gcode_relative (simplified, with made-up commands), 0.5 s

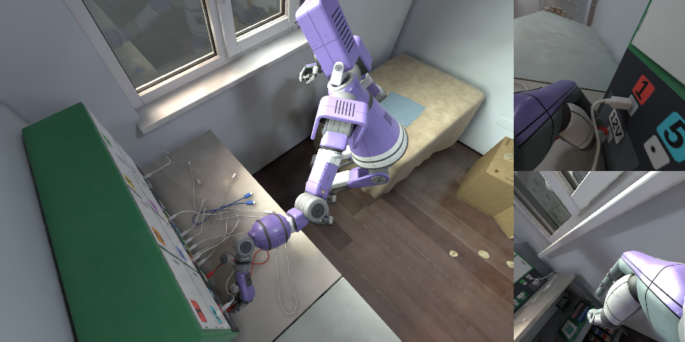R 276 -283 127, 23 91 -35, 97 -24 0, 13, tips 15 27 124, 15 66 125, 6 44 74, -10 41 66. L 309 851 53, 43 65 -63, 86 -50 7, 0, tips 11 -41 123, 15 -61 127, 7 -45 63, -10 -43 55. Base. Camera 135 865 1006, 22 -50 -84, -95 -29 -7

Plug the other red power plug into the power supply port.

T1 G91 G1 X0.0 Y0.0 Z0.0 A0.0 B0.0 C0.0 S12.1
T2 G91 G1 X-11.0 Y-0.5 Z1.9
T2 M100 (thumb) -4.6 38.2 17.2
T2 M100 (index) -8.7 -41.1 21.6
T2 M100 (middle) 0.0 1.0 5.2
T2 M100 (ring) 1.0 4.0 7.2
M100 (base) 0.2 0.1 0.0
